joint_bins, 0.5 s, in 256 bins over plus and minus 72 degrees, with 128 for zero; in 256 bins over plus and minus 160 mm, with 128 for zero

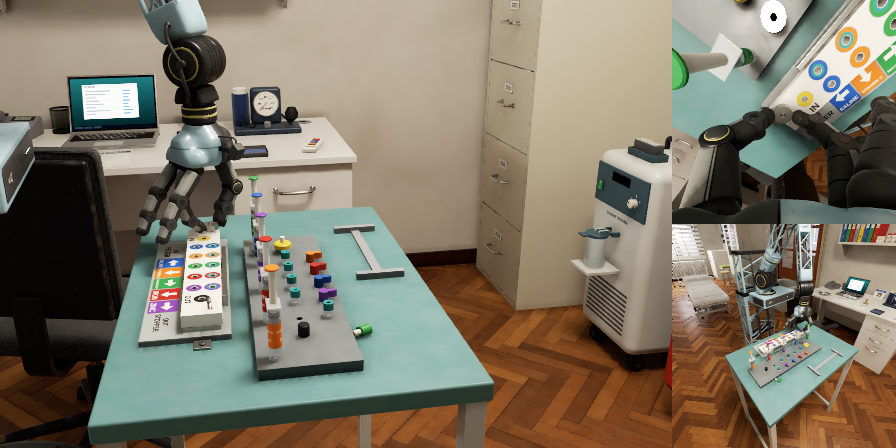R joints -15 24 -24 138 27 22 117, 487 -47 62, 1 0 -100, -86 -51 -1, 22, tips 0 -25 176, 30 115 165, 0 20 178, -30 115 165. Torso joints 521. Camera 394 -1228 466, 25 91 -34, 96 -27 -1

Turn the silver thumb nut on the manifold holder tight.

116 131 115 128 142 131 167 13 128 119 131 128 128 128 128 140 133 128 127 128 128
